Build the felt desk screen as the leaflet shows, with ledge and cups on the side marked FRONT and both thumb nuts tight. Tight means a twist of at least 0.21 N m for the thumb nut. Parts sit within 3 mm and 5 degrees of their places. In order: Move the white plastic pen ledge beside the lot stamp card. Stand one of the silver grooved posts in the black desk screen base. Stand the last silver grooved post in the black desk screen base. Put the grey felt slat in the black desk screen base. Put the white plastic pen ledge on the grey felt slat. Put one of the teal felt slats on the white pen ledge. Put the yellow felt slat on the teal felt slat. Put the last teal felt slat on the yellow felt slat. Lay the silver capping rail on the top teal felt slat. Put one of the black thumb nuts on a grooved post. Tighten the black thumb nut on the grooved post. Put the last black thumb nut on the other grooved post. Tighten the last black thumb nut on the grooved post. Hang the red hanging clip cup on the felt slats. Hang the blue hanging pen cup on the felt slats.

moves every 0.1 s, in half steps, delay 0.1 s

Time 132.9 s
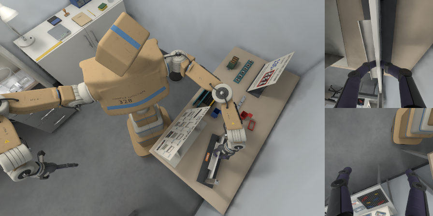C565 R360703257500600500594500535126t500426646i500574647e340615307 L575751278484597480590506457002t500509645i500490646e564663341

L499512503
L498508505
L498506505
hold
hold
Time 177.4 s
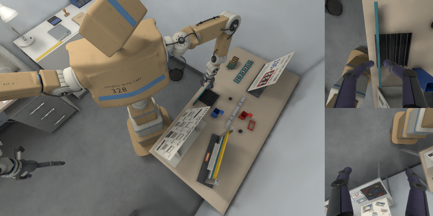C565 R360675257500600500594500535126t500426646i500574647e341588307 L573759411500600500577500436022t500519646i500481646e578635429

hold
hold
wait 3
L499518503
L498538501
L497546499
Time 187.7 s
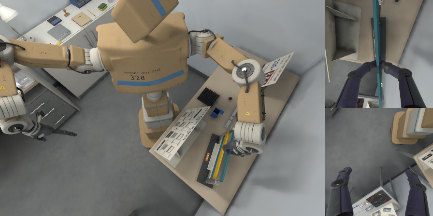C565 R365675294500600500599500516126t500426646i500574647e356588347 L574696277499600499591500458000t500508644i500491645e572614333

hold
L503498508
L505498511
hold
hold
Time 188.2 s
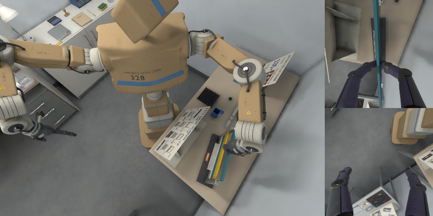C565 R365675294500600500599500516126t500426646i500574647e356588347 L574696278499600499591500458000t500508644i500492645e573614333

hold
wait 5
L502508503501500502500
L501516502502500503500
L500520503503500505500
L500518503502502503500
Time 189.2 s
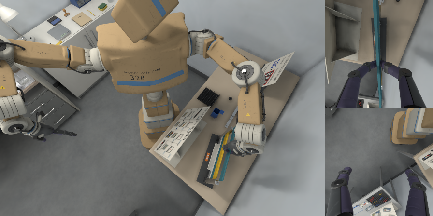C565 R365675294500600500599500516126t500426646i500574647e356588347 L574699277497600501591503458000t500508645i500492645e572617332

L500516503502502503500
L501514502502500503500
L501512504
L501510504
L501512504500500500500
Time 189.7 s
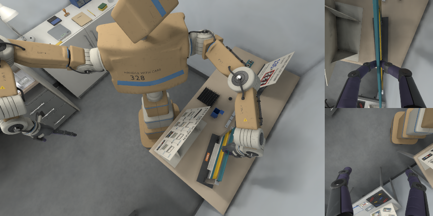C565 R365675294500600500599500516126t500426646i500574647e356588347 L574704277495600502591506458000t500508645i500492645e570620330

L502520506
L502536506
L502548506
L501542504
L501528504
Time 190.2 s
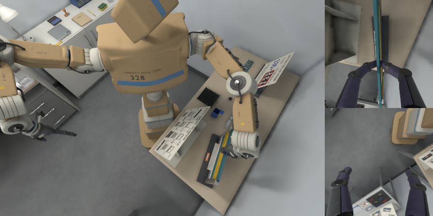C565 R365675294500600500599500516126t500426646i500574647e356588347 L574714277495600503591506458000t500508645i500492645e570627329

L501516504
L500512507
L502508506
L501506504
hold
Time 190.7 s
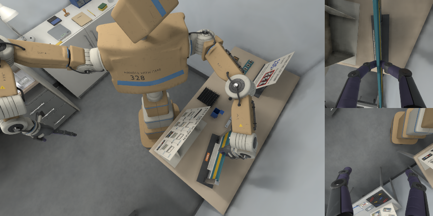C565 R365675294500600500599500516126t500426646i500574647e356588347 L574717277495600503591506458000t500508644i500492645e570629329

L501502504
hold
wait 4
Lt500486493i500526485
Lt500499501i500512496
Lt500532508i500474507
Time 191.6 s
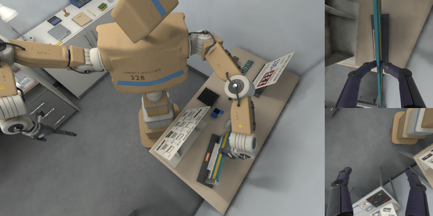C565 R365675294500600500599500516126t500426646i500574647e356588347 L574717277495600503591506458000t500508645i500492645e570629329

Lt500556504i500447505
Lt500555500i500445503
hold
Lt500517496i500475494
Lt500508497
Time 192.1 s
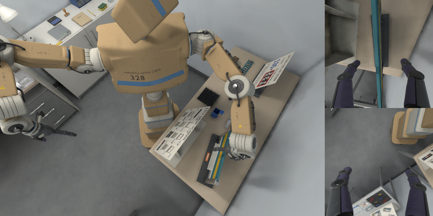C565 R365675294500600500599500516126t500426646i500574647e356588347 L574718277495600503591506458109t500566649i500441651e570630329

Lt500506498
Lt500504498
L500486507t500489499i500510499
L500466507t500487500
L502446506t500487500i500510499
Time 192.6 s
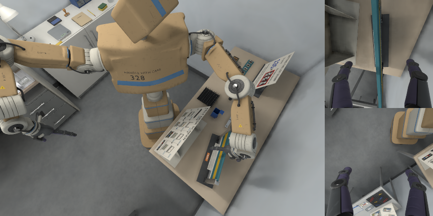C565 R365675294500600500599500516126t500426646i500574647e356588347 L574716277495600503591505458120t500569646i500432647e570627329

L503438510t500492500i500510500
L515458531t500494500i500512500
L530500560501504502500t500495500
L542530580500506500500t500495500i500504500
L548544591500506500500t500497500
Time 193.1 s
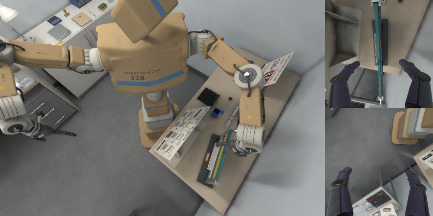C565 R365675294500600501599500516126t500426646i500574647e356588347 L579709285495600503590505456091t500556646i500448647e585621338

L546546592500506500500t500497501i500512500
L543546592500504500500t500499500i500502500
L543548592500504500500t500497500
L544546589500506500500e557536567
L545548591499506498500
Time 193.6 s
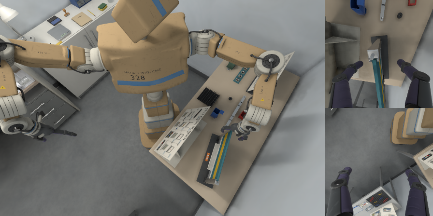C565 R365675294500600500599500516126t500426646i500574647e356588347 L591722309496600502588504452084t500552647i500452647e604627357

L547548590499506498500
L547548590e537534572
L545546591502504499500e529538572
L545546591499506498500e526532577
L545546591499506498500e519526572
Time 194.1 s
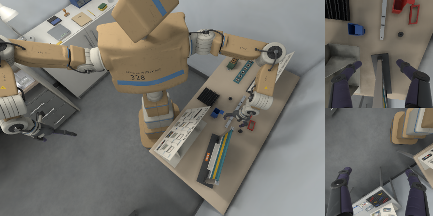C565 R365675294500600500599500516126t500426646i500574647e356588347 L603735332497600502585503448084t500551646i500450647e614636378

L546548592499506498500
L545548591
L545548591499504498500
L545546588499506498500
L545548591499506498500
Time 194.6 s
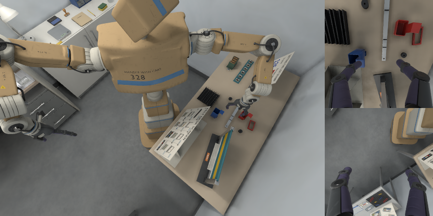C565 R365675294500600500599500516126t500426646i500574647e356588346 L615749357498600501583502444084t500551646i500450647e616640395

L543548585499504498500
L536552575499504498500
L523552550499504498500e497520495
L511544526499504498500e496526488
L503530510
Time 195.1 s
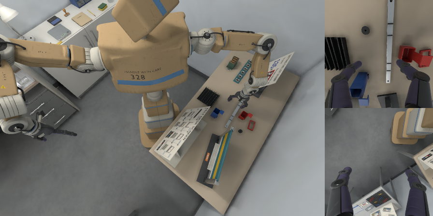C565 R366675294500600500599500516126t500426646i500574647e356588346 L624762374499600501580502440084t500551646i500450647e616643398

L500514503
L497504500
L497498502499500498500
hold
hold
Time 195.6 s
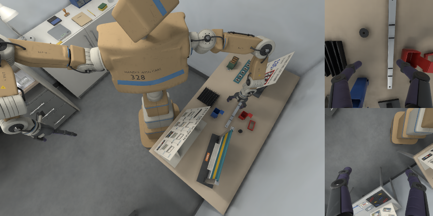C565 R366675294500600500599500516126t500426646i500574647e356588346 L625767375499600501580501439084t500551646i500450647e616646397

hold
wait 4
L496496498
hold
hold
hold
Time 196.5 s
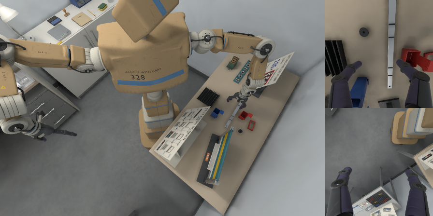C565 R366675294500600500599500516126t500426646i500574647e356588346 L625766375500600501580501439084t500551646i500450647e616646397

L504516495
L509536489
L509546489
L507544493
L503540498
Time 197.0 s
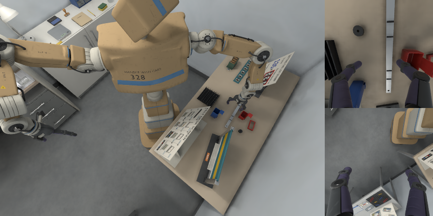C565 R366675294500600500599500516126t500426646i500574647e356588346 L626775372499600501580501439084t500551646i500450647e614653389

L500534500
L498526501
L498518501
L498508501499500498500
hold
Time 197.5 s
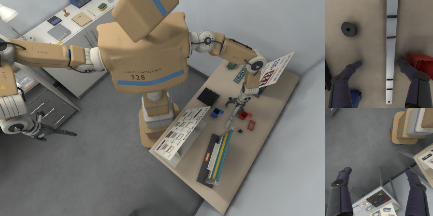C565 R366675294500600500599500516126t500426646i500574647e356588346 L627783372499600501579501439084t500551646i500450647e611660386

hold
hold
hold
hold
L488498511
L477498519
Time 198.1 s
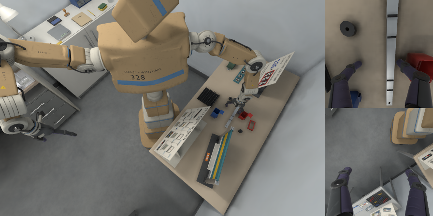C565 R366675294500600500599500516126t500426646i500574647e356588346 L626783372500600500580500439084t500551646i500450647e611660386

L470498524
L470498524
L477496519
L485496513
L492498506
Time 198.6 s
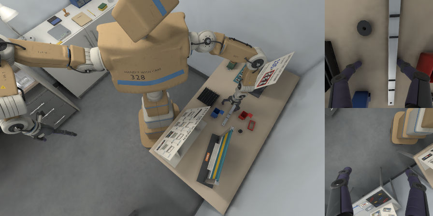C565 R365675294500600500599500516126t500426646i500574647e356588346 L620783377500600500580500439084t500551646i500450647e612658389

hold
Lt500499499
hold
hold
Lt500499500
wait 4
L502476499i500511492
L508458497
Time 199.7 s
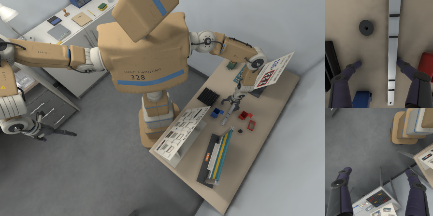C565 R366675294500600500599500516126t500426646i500574647e356588346 L620781377500600500580500439081t500550646i500453646e613656390

L522464489t500500501i500513487
L532478480t500501500i500512489
L529492482i500512492
L517502490i500511496
L508502494t500488500i500506497
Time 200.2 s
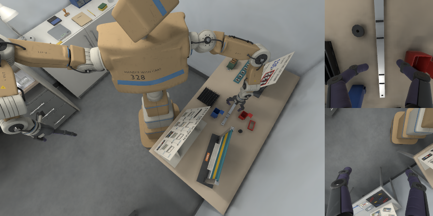C565 R366675294500600500599500516126t500426646i500574647e356588346 L626777373500600500580500439061t500551646i500473631e614654390

L502498499t500493500i500504500
Lt500490492i500502500
Lt500497494
Lt500500498
Lt500496497
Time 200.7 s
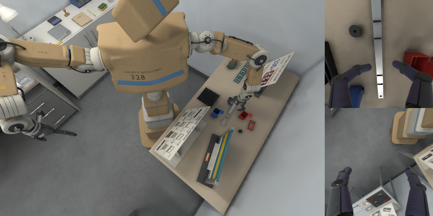C565 R366675294500600500599500516126t500426646i500574647e356588346 L626777373500600500580500439047t500540641i500477630e614654390

Lt500487491i500501500
Lt500487493i500511496
Lt500500497i500500501
Lt500499498i500501500
Lt500495495i500506497
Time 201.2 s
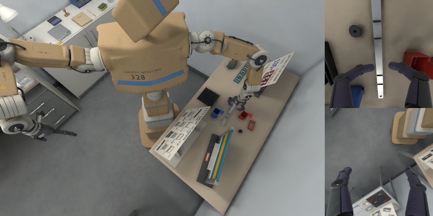C565 R366675294500600500599500516126t500426646i500574647e356588346 L626777373500600500580500439035t500532634i500480630e614654390

Lt500498496i500497501
Lt500499498i500500499
L498500501t500497500i500493503
L497514502i500496501
L496528505497500500500
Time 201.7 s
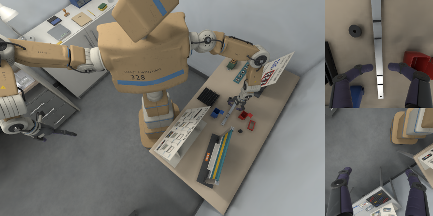C565 R365675294500600500599500516126t500426646i500574647e356588346 L626778373500600500580500439030t500525630i500479630e613655389

L496534505
L497536502
L498528501
L498520501
hold
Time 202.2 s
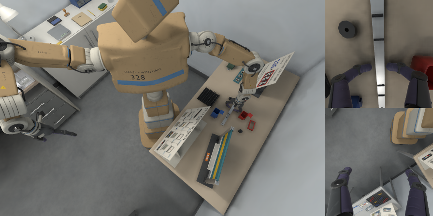C565 R366675294500600500599500516126t500426646i500574647e356588346 L626786373500600499580500439030t500524630i500477630e610663387

L498500501
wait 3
Li500499501
hold
Lt500499500
hold
hold
Lt500495500i500504501
hold
Li500505500
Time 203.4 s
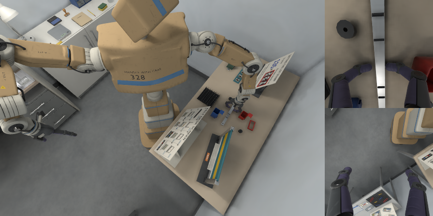C565 R365675294500600500599500516126t500426646i500574647e356588346 L626787373500600499580500439024t500520630i500480630e610664386

Lt500503500i500505500
Li500505500
Li500505500
Li500504500
Lt500495499i500505498
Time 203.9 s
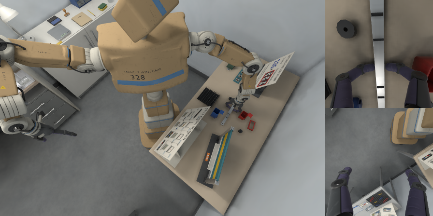C565 R365675294500600500599500516126t500426646i500574647e356588346 L626787373500600499580500439020t500523630i500486630e610664386

Lt500487494i500515490
Lt500481489i500524482
Lt500481489i500526480
Lt500480489i500528480
hold
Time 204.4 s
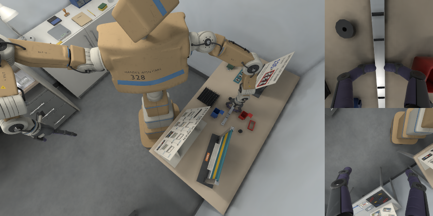C565 R366675294500600500599500516126t500426646i500574647e356588346 L626787373500600499580499439015t500518629i500487629e609664386

Li500528479
Lt500481488
L498490501
L498472501
L498452494
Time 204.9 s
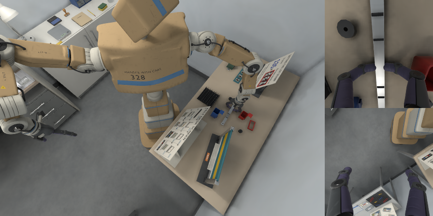C565 R366675294500600500599500516126t500426646i500574647e356588346 L626785373500600499579499439014t500518630i500487630e611661387

L496440483500498500500
L493432466502494499500
L489424447503492498500
L488420435504492499500
L486416429504492499500
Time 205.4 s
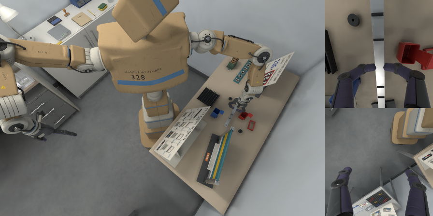C565 R366675294500600500599500516126t500426646i500574647e356588346 L624767362502600501582499443014t500518630i500487630e615649389

L485416427504490499500
L487418430507490500500
L485414427507490500500i500529477
L482414427504492499500
L478418427503494498500e491476450
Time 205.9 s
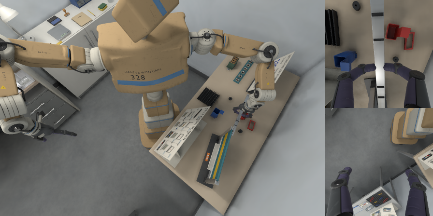C565 R366675294500600500599500516126t500426646i500574647e356588346 L621745343502600505587500450014t500518630i500487630e615643383

L473422428e488474438
L467422430
L461424432500500500500
L459426431499502498500e479460439
L456424431499504498500e474446435
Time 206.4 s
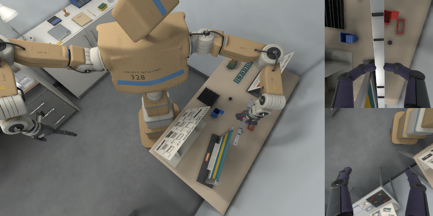C565 R366675294500600500599500516126t500426646i500574647e356587346 L613727326503600505587500452014t500518630i500487630e612637372

L456426431499504498500e466442436
L455430429497502500500e457444432
L449440428497500500500e451452434
L441452427497500500500e444466432
L431466424497498502500e439480431
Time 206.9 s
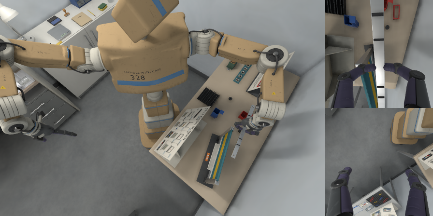C565 R365675294500600500599500516126t500426646i500574647e356588347 L599709304504600503587498450014t500518630i500487630e600621352

L426482427495494503500e434492431
L422490425495492503500e427502432
L425494428495492503500
L429494435498494504500
L440494447498494504500
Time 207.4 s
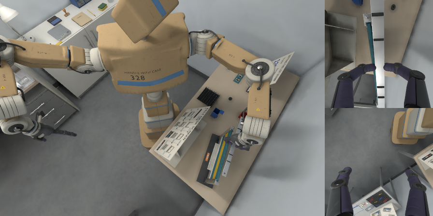C565 R365675294500600500599500516126t500426646i500574647e356588347 L579707283501600500590499455014t500518630i500487630e581622335

L457496464497496502500
L475496479
L490496493
hold
L501498504
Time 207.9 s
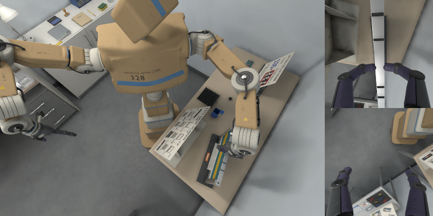C565 R365675294500600500599500516126t500426646i500574647e356588347 L573706277500600499590500457014t500518630i500487630e573623331

L501498504498498501500
hold
L502496506
hold
hold
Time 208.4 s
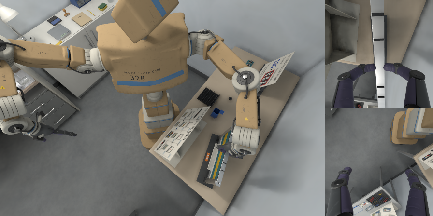C565 R365675294500600500599500516126t500426646i500574647e356588347 L573706277500600499591500458014t500518630i500487630e574623331

hold
hold
L503498508
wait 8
L502500506
L502502506
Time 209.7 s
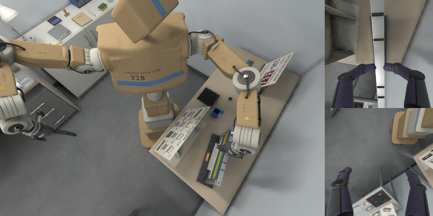C565 R365675294500600500599500516126t500426646i500574647e356588347 L573707277500600499591500458014t500518630i500487630e574623331

L502504503501500502500
L502504503502500503500
L502504503
L502504503
L502504506
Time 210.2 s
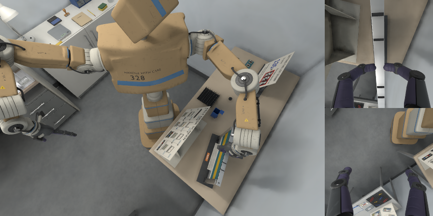C565 R365675294500600500599500516126t500426646i500574647e356588347 L573709277498600500591502458014t500518630i500487630e573625330

L502504506500500500500
L502504506
L501504504
L501504504
L501504504
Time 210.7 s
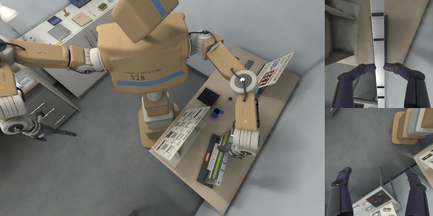C565 R365675294500600500599500516126t500426646i500574647e356588347 L574710277498600500591502458014t500518630i500487630e572626330

hold
hold
L500498507
hold
hold
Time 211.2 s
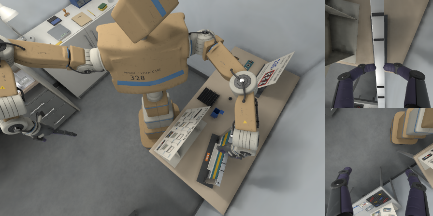C565 R365675294500600500599500516126t500426646i500574647e356588347 L574711277498600500591502458014t500518630i500487630e573627330

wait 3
L501502504
L501506504
L499508506
L501506504
L501506504
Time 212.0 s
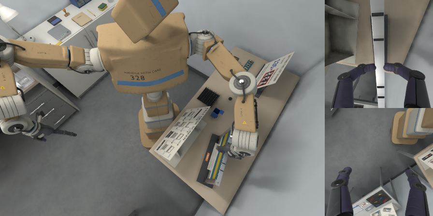C565 R365675294500600500599500516126t500426646i500574647e356588347 L574713277498600500591502458014t500518630i500487630e572628330

L501504504
L499502506
L500500507
hold
hold
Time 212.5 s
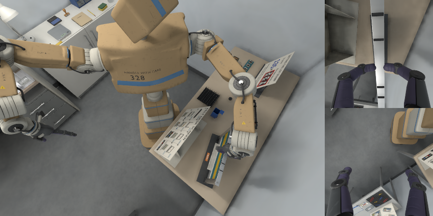C565 R365675294500600500599500516126t500426646i500574647e356588347 L573714277498600500591502458014t500518630i500487630e572628330

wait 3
Lt500487493i500527481
Lt500496506i500510502
Lt500523519i500480519
Lt500546518i500448519
Lt500549509i500442511
Lt500535499i500459500
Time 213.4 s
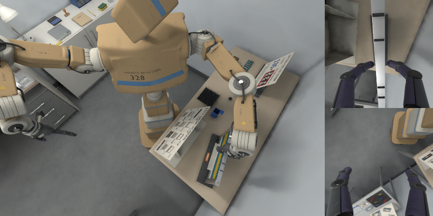C565 R365675294500600500599500516126t500426646i500574647e356588347 L573714277498600500591502458051t500538648i500471648e572629330

L501498504t500517496i500479495
Lt500507498
hold
L501486504t500489500i500510499
L502464506t500487500i500512500
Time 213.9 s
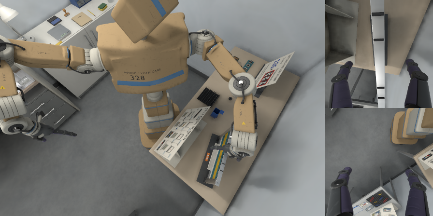C565 R365675294500600500599500516126t500426646i500574647e356588347 L574714277498600500591502458126t500574646i500427647e572628330

L501446509t500488500i500511500
L505440514t500492499i500511499
L516458533t500494500i500511500e528464519
L528500564t500495500i500511500e572482542
L539534585501502502500t500495500i500512500e593506559
